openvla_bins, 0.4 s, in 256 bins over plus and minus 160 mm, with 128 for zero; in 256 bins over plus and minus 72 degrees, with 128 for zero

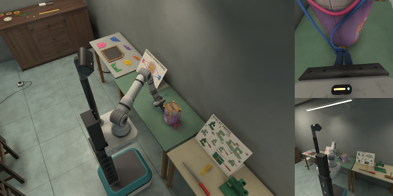R 166 124 2106, 49 85 19, -74 52 -43, 7. Base. Camera 1718, -2 -65 -76

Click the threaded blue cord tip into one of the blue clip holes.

128 128 128 128 128 128 51 128 128 128
